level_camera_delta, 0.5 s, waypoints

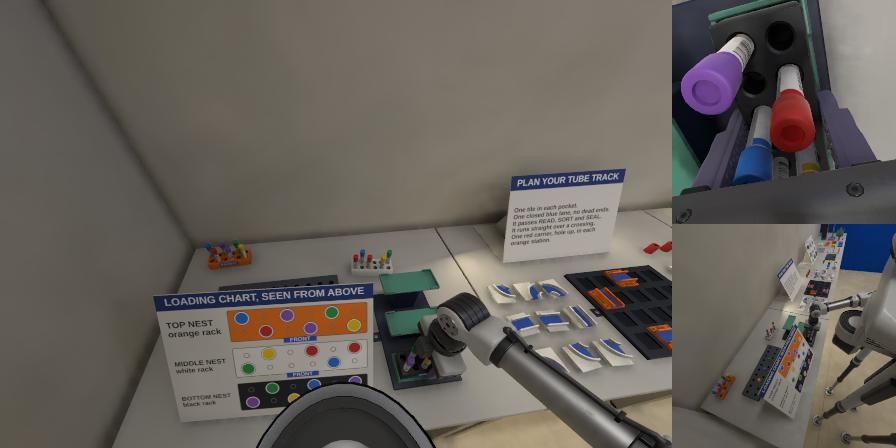R 217 617 194, -1 100 0, 11 0 -99, 49. Base. Camera 1464, 0 67 74, 100 0 0

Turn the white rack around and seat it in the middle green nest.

R500493500500500500513 B500500500
